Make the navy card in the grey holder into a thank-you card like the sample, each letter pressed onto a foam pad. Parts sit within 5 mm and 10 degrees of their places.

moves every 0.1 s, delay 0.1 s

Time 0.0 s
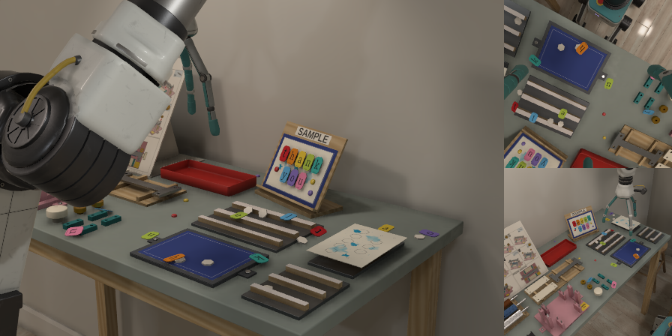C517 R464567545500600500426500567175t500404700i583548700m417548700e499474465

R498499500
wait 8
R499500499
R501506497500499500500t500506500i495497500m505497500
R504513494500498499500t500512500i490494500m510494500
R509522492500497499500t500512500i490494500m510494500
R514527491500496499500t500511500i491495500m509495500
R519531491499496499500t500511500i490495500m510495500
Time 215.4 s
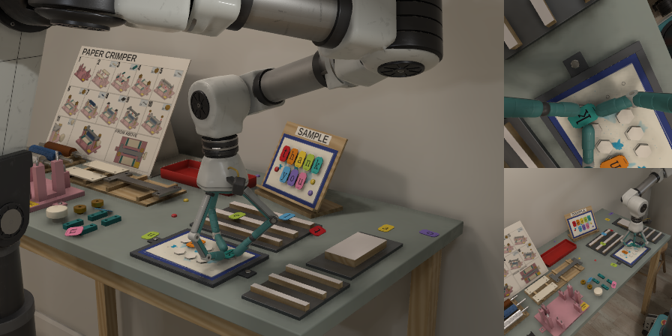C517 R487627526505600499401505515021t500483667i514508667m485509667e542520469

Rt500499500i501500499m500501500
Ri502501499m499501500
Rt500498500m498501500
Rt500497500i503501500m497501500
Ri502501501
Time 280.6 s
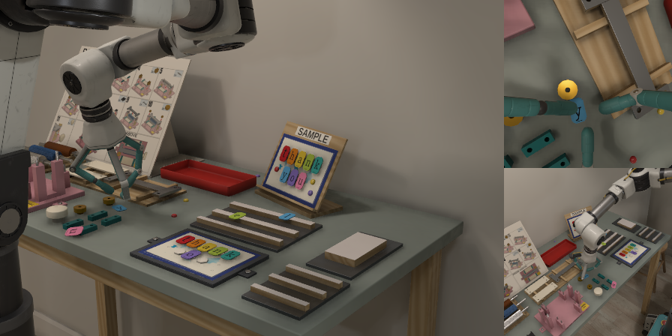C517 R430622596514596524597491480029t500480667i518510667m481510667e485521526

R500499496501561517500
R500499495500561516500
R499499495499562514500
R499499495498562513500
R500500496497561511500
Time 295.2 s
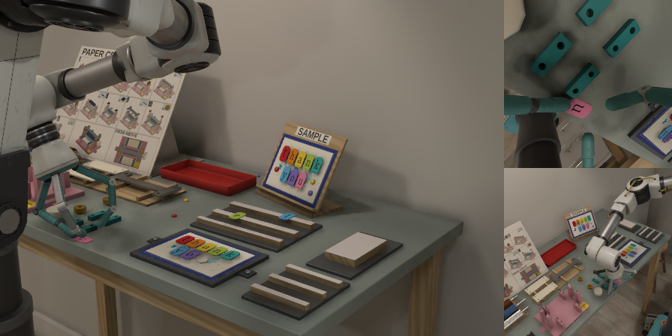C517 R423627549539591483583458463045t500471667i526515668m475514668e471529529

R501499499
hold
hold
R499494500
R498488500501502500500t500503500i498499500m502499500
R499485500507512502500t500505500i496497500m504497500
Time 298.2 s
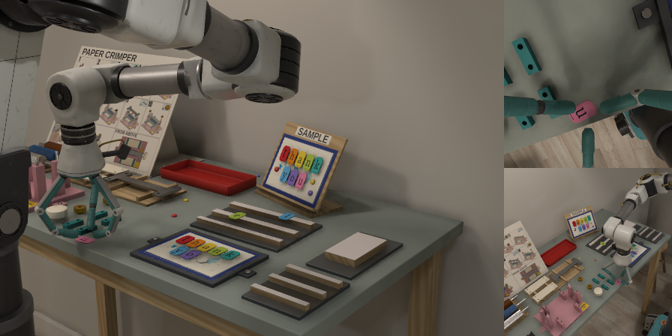C517 R421628549500600505496505400032t500478667i519511667m481511667e502538512

R499509499
hold
hold
Rt500503500i498499500m502499500
Rt500505500i496498500m504498500
Rt500505500
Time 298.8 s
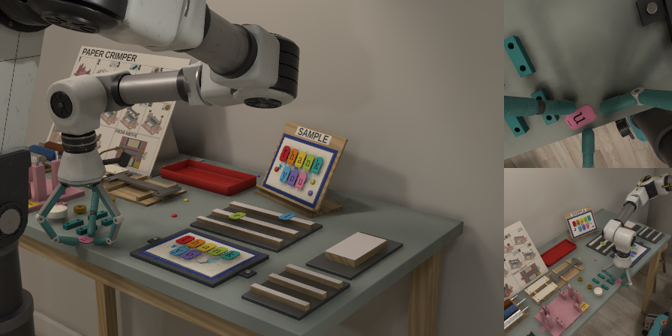C517 R421631549500600505496505400031t500478667i519511667m481511667e501540512

Rt500505500i496498500m504498500
R499500500i497498501m504498501
Rt500502499i498499499m502498499
Ri498499498m503497498
hold
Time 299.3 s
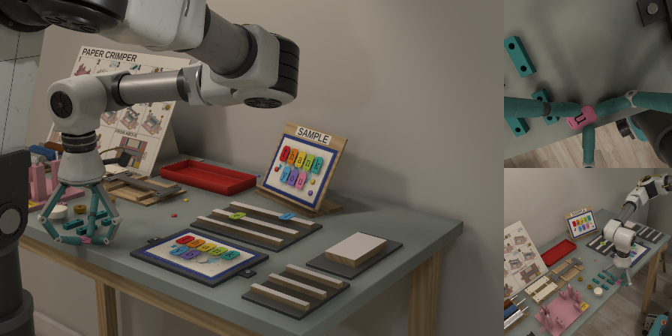C517 R421631549500600505496505400020t500484667i513507667m485510667e501540512

Ri499500500
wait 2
R499496500
R501491499500499500500
R508482495500494500500
R520475490500487500500
R537477482500474500500
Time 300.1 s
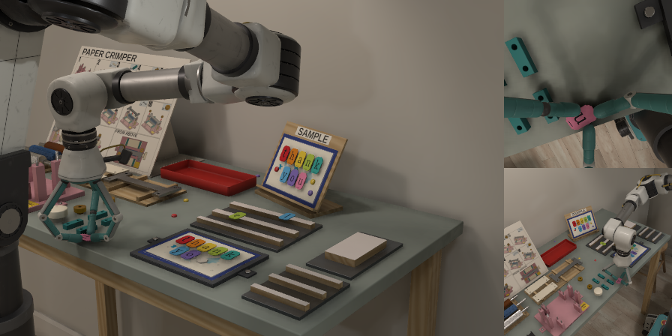C517 R422629549500600505498505400019t500484667i512507666m486510667e503539512

R553483476500461500500
R563492470499452500500
R567496468499447500500
R568498467499446500500e553469448
R568498468500445500500
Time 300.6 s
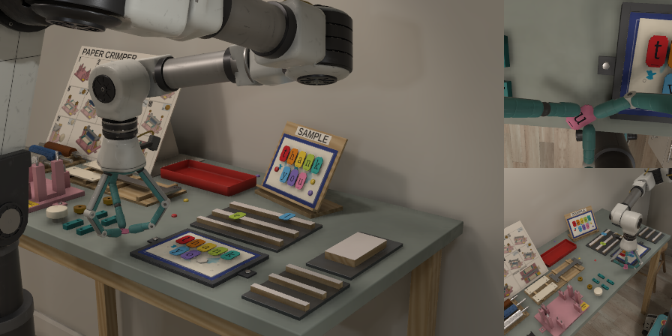C517 R443623540497600504548505412019t500484667i512507666m486510667e522528499

R566499469500447500500
R563501470500449500500
R554504474500457499500m501497499
R543507480499467499500
R526506487499479499500
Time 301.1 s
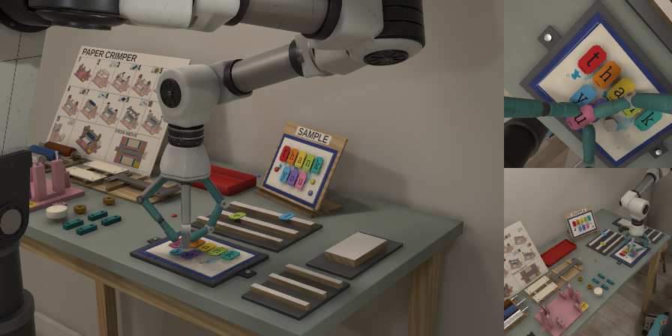C517 R470623527495600502594505466019t500484667i512507666m485510667e539518477

hold
R503500498500496500500
hold
R499499500
hold
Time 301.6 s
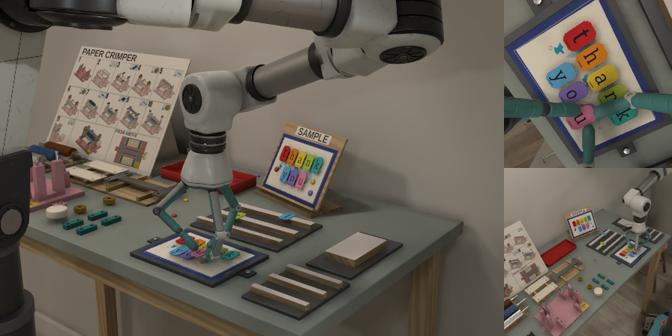C517 R477625524495600500599505484019t500484667i512507666m485509667e542516471

R499501500500501500500
R499504500500502500500
R500506500
R499506500500502499500
R499504500
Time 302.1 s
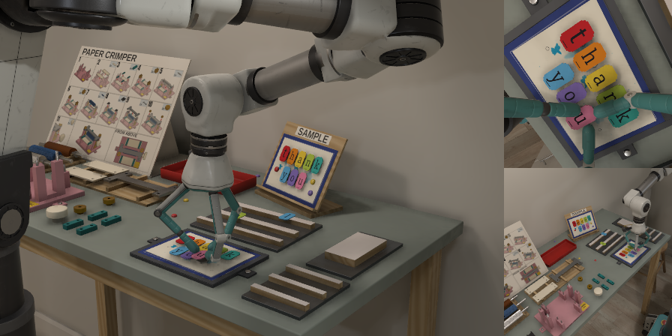C517 R477626524495600501598505482019t500484667i512507666m485509667e542517471

R498502500
Rt500501500m501498500
Rt500501500m501500500
Rt500499500i501501500m499501500
Rt500498500i502501500m498501500
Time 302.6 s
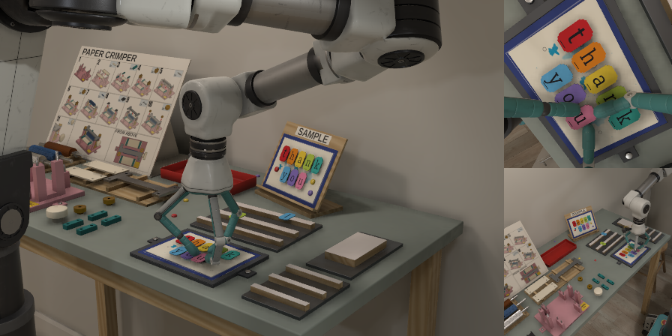C517 R477627524496600501598504481019t500484667i512507666m485510667e541518472

Rt500497500i503502500m497501500
Rt500497500i504502501
Ri504502501m499500500
hold
hold
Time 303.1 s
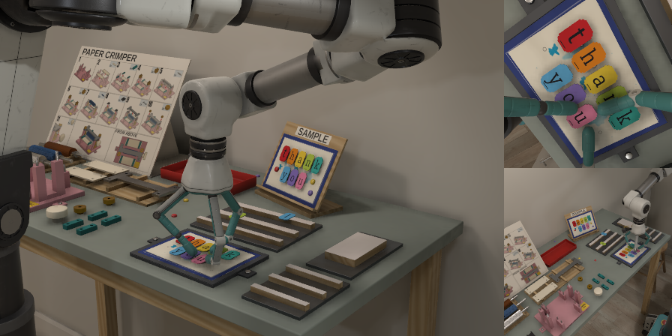C517 R477627524496600501598504481027t500480667i517510667m483511667e541518472

hold
R499497500
R499495499t500503500i498499500m502498500
R498495498t500508500i493496500m507496500
R496497496t500501500i500499500m501499500
R495499495t500502499i497498499m503498499e501498498
R494500495t500502500i499499500m502499500e501498499
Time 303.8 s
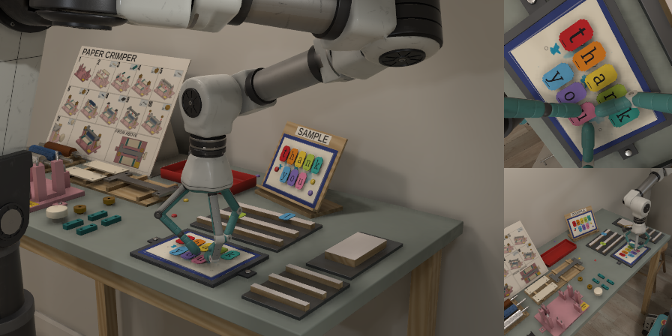C517 R477626524496600501598504481018t500485667i513508667m487508667e542517471

R495501496t500504501i496498501m504498501
R497502498t500504501i497498501m504498501
R498504499t500505500i496498500m504498500
R499505499t500502499i498499499m502499499
R498505499t500503498i496498498m504498498
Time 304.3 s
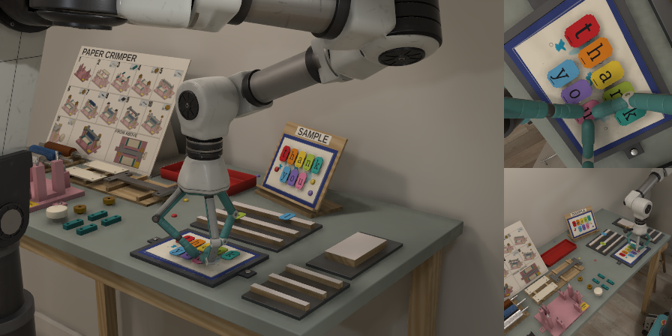C517 R476627522496600501598504481009t500489668i510506667m491505668e542517472

R499504499t500501500i499500500m501499500
R499504499500500500500t500502500i498499499m502498499
hold
Rm501499500
hold
hold
